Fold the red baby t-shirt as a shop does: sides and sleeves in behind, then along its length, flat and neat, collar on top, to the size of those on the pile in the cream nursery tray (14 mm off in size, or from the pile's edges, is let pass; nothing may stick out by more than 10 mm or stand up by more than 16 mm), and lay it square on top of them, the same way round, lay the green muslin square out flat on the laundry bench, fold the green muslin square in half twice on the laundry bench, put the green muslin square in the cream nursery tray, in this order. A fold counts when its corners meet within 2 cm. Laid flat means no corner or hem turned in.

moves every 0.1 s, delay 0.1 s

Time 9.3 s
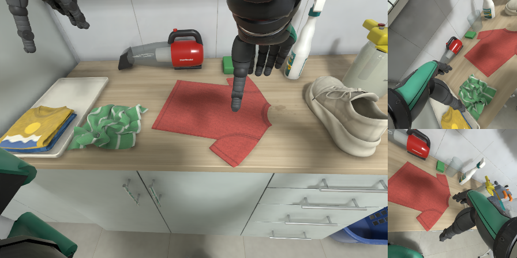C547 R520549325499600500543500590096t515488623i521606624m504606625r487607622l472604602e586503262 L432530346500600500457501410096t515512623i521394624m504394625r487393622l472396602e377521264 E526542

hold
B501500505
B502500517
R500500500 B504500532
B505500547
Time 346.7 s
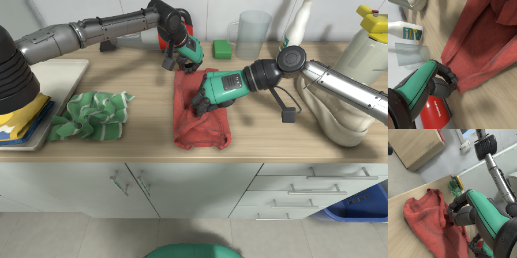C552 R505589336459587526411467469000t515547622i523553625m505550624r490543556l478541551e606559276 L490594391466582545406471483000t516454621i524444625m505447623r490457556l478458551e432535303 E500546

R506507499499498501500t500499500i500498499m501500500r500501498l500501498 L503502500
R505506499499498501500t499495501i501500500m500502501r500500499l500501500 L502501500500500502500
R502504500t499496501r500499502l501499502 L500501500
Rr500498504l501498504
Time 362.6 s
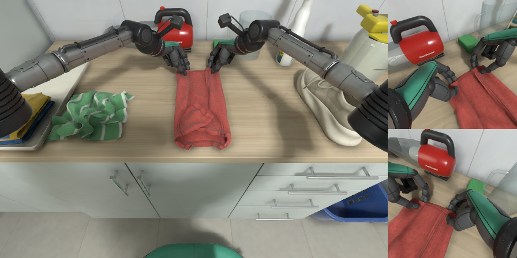C552 R516598396455589492489504599013t516536622i523563624m506564623r490540563l479539557e576551298 L490598393545589492490497401010t516463622i523438624m506438624r490460563l479461558e423546300 E500546

R500499498499500500500t500500501i500500501m500499501r500500497 L500499498499500500500t500502501i500500501m500501500
R500499498t499496502l501501498 L501499498i500500501r500500497l500500498
R501500498499500499500t499497502i501500501r500500497l500500498 L501499498t499503501i500501500r500500497l500500498
R501500497i500498500m500499501l500500498 L500499498499500501500t500499500m500502500l500500498
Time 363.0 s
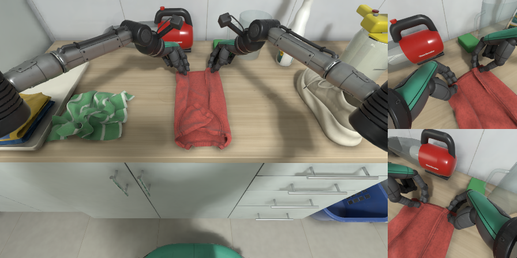C552 R516598395455589491489505599009t516538622i523562624m506562623r490540560l479540555e576551298 L490598392545589492490496401007t516462622i523440625m506440623r490460560l479460555e422546300 E500546

R500500497499500500500t500502500i500497500m500498501r500501497l500500498 L499499498i500502499r500499497l500499498
R500500498498500500500l500501498 L500499498499500500500t500498500l500499498
R500501498498500500500t500503499i500497499m500497499 L500500498498500500500t500498500i500502500m500502500
R500501498498500500500t500505498i500496499m500496499r499501499l500501499 L500500498t500498500r500499499l500499499
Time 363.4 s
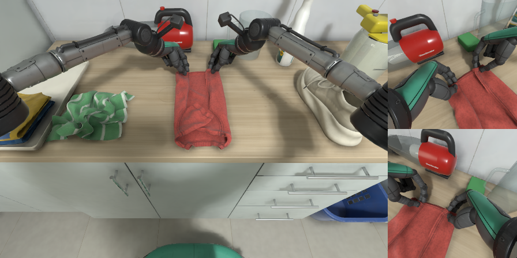C552 R516598394456589489489507599005t516539622i523559625m506560624r490541557l479540552e577551298 L490598391544589490490494401004t516460622i523442624m506441623r490459557l478460552e422546300 E500546

R500501498498500500500t501507498i500496499m500496499l500501499 L500500498498500500500t500497500i500502500m500502500l500499499
R500500498t501508497i500496499m500496499r500501499 Li500502500m500502500r499499499
Rr500501499 Lt500496499i500503500m500503500r499499499
Rt500503499m500498500 Lt500496499r499498499
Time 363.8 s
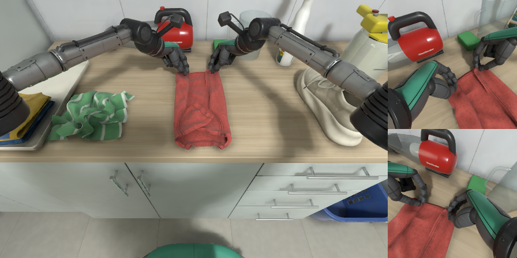C552 R516598393456589487489509599000t516544621i523556624m506557623r490542556l478541551e577551298 L490598391544589488490492401000t516458622i523444624m506443624r490458556l478459551e422545300 E500546

Rt500498501i500500501m500500501r500501499 Lt500496498i500503499m500503499
Rt500499501 Lt500495499i500503499m500503499
Ri500499500m500499500 Li499503499m500504498
Rt500503499i499498499m500498499 Lt500495499
Rt500504499i499497499m500497499 Lt500494498i499504499m500505498
hold
Rt500505498 Lt500494497
Ri500497499 Lt500493497i500504499m499506498
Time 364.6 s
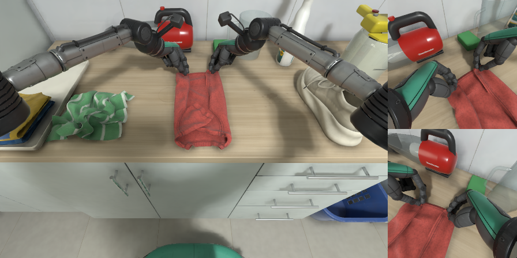C552 R516598393456589487489509599000t516543622i523555624m506556624r490543556l478541551e577551298 L490598391544589488490492401000t516456622i523447624m506445624r489457556l478458551e422545300 E500546

Rt500506498m499497499 Lt500492497
hold
Ri499497499m500496499 Lt500491497i499505498
Rt501508497i499496498m500495498 Lt500491496m500506497
R500500500t501511496i499495498m500494498 L500499499t500490496i498506498
R500496498t501512495i499495498 L500496498501500500500
R500492496502500500500i499496499m499493497 L500492496503500500500t500490496m500506497
R500488495504500500500t500508497m500494498 L500488495504500500500t501489495i499507497
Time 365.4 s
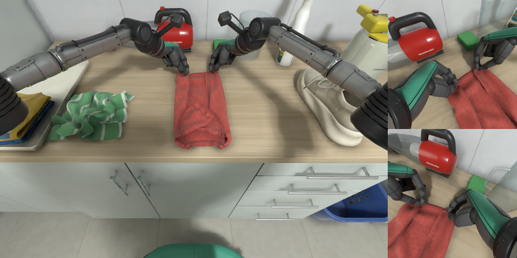C552 R516597393456589487489509599000t516545622i523553623m506556624r490543556l478541551e577551298 L490597390544589489490492401000t517455622i523447625m506446624r489457556l478458551e422545299 E500546

R500487494504500501500t500502499i500499500m500497499 L500486494504500499500m500507497
R499485493504500501500t500501500i500499500m500498500 L501485493504500499500t501488495
R499485493505500501500m500498499 L500485493504500499500
R500485493505500501500e515494495 L500485493504501500500i498508497
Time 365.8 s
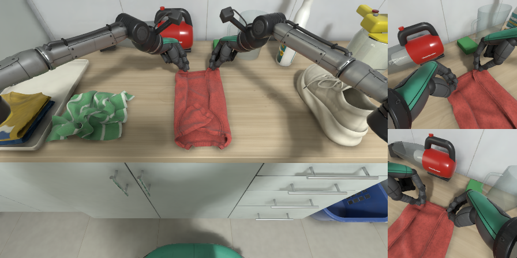C552 R516592391455589492489503599000t516544622i523554624m506555624r490543556l478541551e583550296 L490592388545589494490498400000t517454622i524447625m506449623r489457556l478458551e416543298 E500546

R500487494504500501500 L501486494503501500500
R500488494503500500500 L501488495503500499500
R500490495502500500500 L501491495502500499500
L500495497501500500500
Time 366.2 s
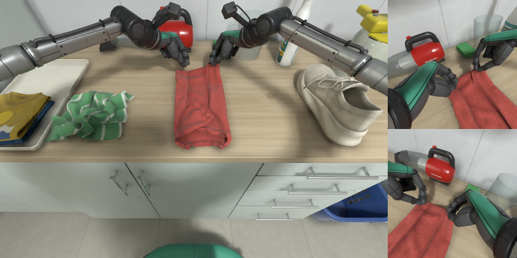C552 R516586388455589498489496599000t516544622i523554624m506556624r490543556l478541551e589548294 L490586386545589499490504401000t517453621i524446625m506451622r489457556l478458551e412541296 E500546

L500498499
hold
Rt500503499
hold
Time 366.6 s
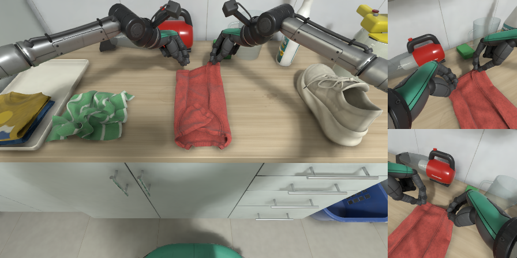C552 R516585388455589499489496599000t516543622i523554624m506555624r490543556l478541551e589548294 L490585385545589500490505401000t517453621i524446625m506451622r489457556l478458551e411541296 E500546

R500506502499500500500 L500499502t500494498i498506498m500501500r500501502l500501501
R500513505498500500500 L500500504t498505501i499500500m500495502r501503506l500501503
R500516507497500500500 L500501505t498511502i500496500m500491503r500502508l501503506
R500515507496500500500 L500501505499500500500t498511503i500496501r500501507l501502507
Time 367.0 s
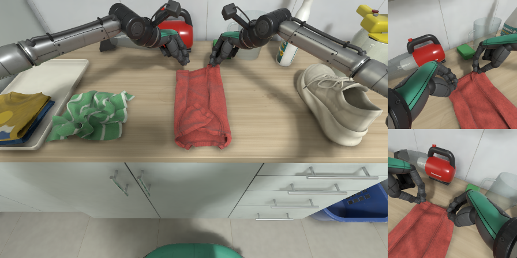C552 R516589389455589497489498599000t516544622i523554624m506555624r490543556l478541551e588549294 L490585386545589499490505401000t517455622i524445625m506450623r490459559l478460553e412541296 E500546

R501513506496500499500 L500501505t498511502i500494501m500491502r500500504l501501505
R500511505496500499500 L500501505499500500500r500500502
R500510505496500499500 L500502506t500505500i500496499m500495500r500500501l500500501
R500508505497500499500 L500502506499500500500t500501500i500499499m500499500l500500501
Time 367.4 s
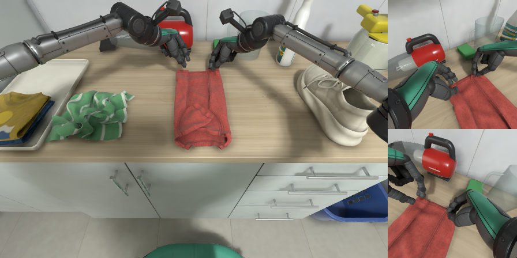C552 R516594392455589491489504599000t516544622i523554624m506555624r490543556l478541551e582550297 L490586389545589498489503401012t515467624i524439626m506439626r490459565l479461559e414541297 E500546

R500505504497500499500 L500503506t500505500i500495500m500495500
R500503504496500500500 L500504505499500500500t500503500i500497500m500498500
R500501503496501500500t499500500i500499500m500499500r500499502l500499501 L500504504t500507500i500493500m500494500
R499500503497501499500t499495501i500503501m500502501r500498507l501499505 L500504504499500500500t500502500i500498500m500498500
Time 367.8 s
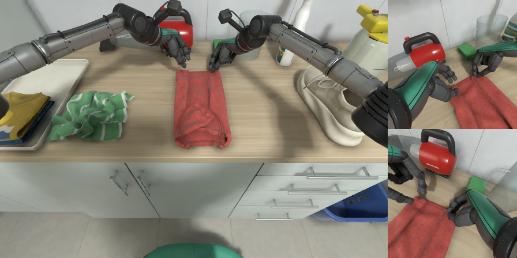C552 R516597393456588486489510599000t516544622i523554624m506555624r490543556l478541551e577550298 L490587391545589497489502401020t514471624i524435625m506435625r490459565l478461560e417542298 E500546

R500499503497500499500t499490502i501507501m500505501r500498506l501497506 L500504504499500501500t501506500i500494500m500493500
R500498503496500500500i501505501m500504501l501499507 L500505503499499501500t501502500i500498500m500498500
R500498503496500500500t499490501i500508500m500507500r500500502 L500505502499499500500t500507500i500494500m500494500
R499498502497500499500t500497500i500502500m500502500r500500502 L501505500499500500500t500505500
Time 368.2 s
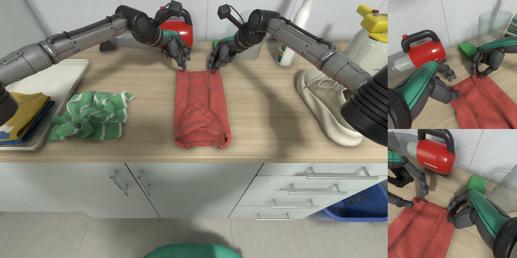C552 R516596395456588481489516598010t515535624i524559625m506560625r490541562l479539558e572549300 L490590393545589495490500400030t515476624i524430625m506430625r490459565l478461560e420543299 E500546

R499498502497500499500t500493500i500507500m500507500l500500501 L500505500
R500498502497500499500t500498500i500502500m500502500r500500502 L500506500e501499500
R500499502496500499500t500493500i500507500m500507500r500500502 L500507500
Rt500498500i500502500m500502500 L500507500
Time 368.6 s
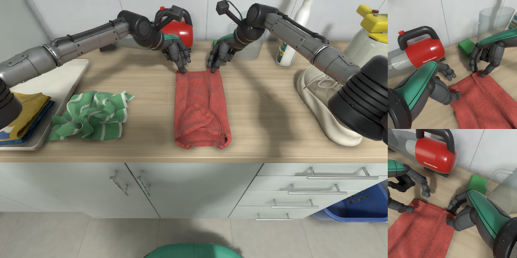C552 R516596395457587477489521597021t515529624i524565625m506565625r490541564l479539559e566547302 L490592393545589495490499401039t515480624i524426625m506426626r490459565l478461560e421544299 E500546

R499500500502500500500t500493500i500507500m500506500 L500508499
R500500499507500501500t500498500i500502500m500502500 L500507500
R501502498510500501500t500495500i500505500m500505500 L500506500
R501504498510500501500t500498500i500501500m500502500 L500506499
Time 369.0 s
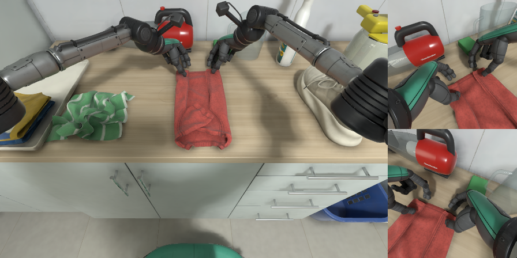C552 R516596396457588481489516598031t515524624i524570625m506570625r490541565l479539559e568547302 L490596393545589495490499401039t515480624i524426625m506426626r490459565l478461560e421545299 E500546

R499504498510500502500t500496500i500503500m500503500 L500506499
R499504498509500502500m500502500 L500505500
R500503498505500501500 L500502500
hold
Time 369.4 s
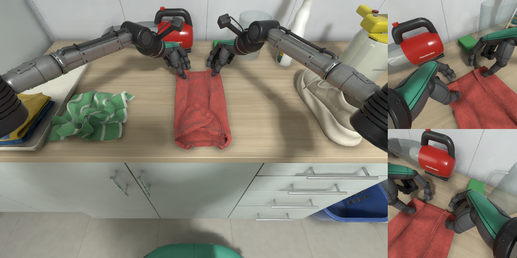C552 R516598396455589494489501599037t515520624i524573625m506572625r490541565l479539559e577552298 L490598393545589495490499401039t515480624i524426625m506427625r490459565l478461560e422546299 E500546

R500501500500500500500m500502501 L500501500
hold
Rt500502500i500498500m500499501 Lt500498500i500502500m500502500
R500501499499500500500t501506500i500497500m500499500 L500501499499500500500t500494499m500502499
R500501498497500500500t501512498i499495499m500496499r500500497l500500498 L500500498498500500500t501488498i499505499m500505499r500500497l501499498
Rt501517496i499492498m499492497l501500497 L500500497498500500500t501483497i499508499m499508498
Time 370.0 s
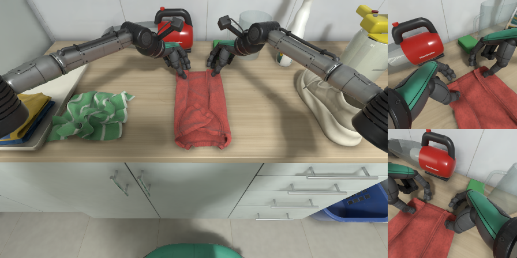C552 R516598396455589494489501599035t515522624i524572625m507573625r490541565l479539559e578552298 L490598393545589495490499401036t515479624i524428625m507427625r490459565l478461560e422546299 E500546

R500501497i499493498m499492498 L500500497i499507499r500500497l501499497
Rt501511497i500493499m499493499r500500497l501501497 Lt500490498i500506499m500507499r500500497l501500497
R500500497499500500500t500503500i500497500m500497500 L499499498499500500500t500499500i500502500m500503500
R500500497t500496502i500500501m500500501r500500497l500500498e503496500 L499499497t499502501r500500497l500500498
